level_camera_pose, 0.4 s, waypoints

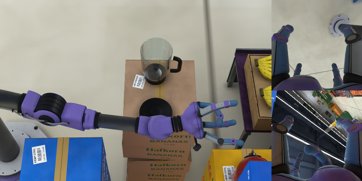R 320 1337 675, 98 -19 11, -12 -9 99, 63, tips 0 -110 179, 97 0 179, 0 -27 119, -97 0 179. L -632 1452 1571, 0 100 0, 45 0 -89, 195, tips 0 110 179, 110 0 179, 0 -110 179, -110 0 179. Camera 2646, -1 87 50, 100 1 0
R580834419598481511488491599063t500500500i500500500m500500500r500500500 L342863643500600500545500411195t500500500i500500500m500500500r500500500

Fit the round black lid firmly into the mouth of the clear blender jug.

R584841425599494487513496599065i501500500m500501495r499500500
